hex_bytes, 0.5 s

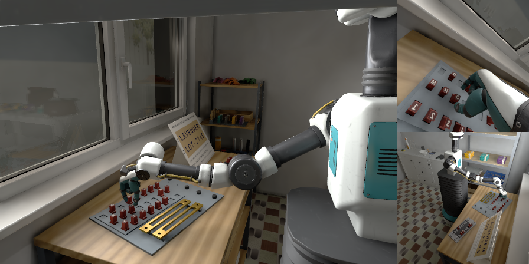R -244 481 839, 0 100 0, -82 0 57, 23, tips 15 21 125, 15 73 126, 6 43 74, -10 40 66, -21 39 60. Base. Camera 544, 0 25 97, 100 -2 0

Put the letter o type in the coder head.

7FA808812800800800C3C800800800800800800800800800800800800800800800800800800
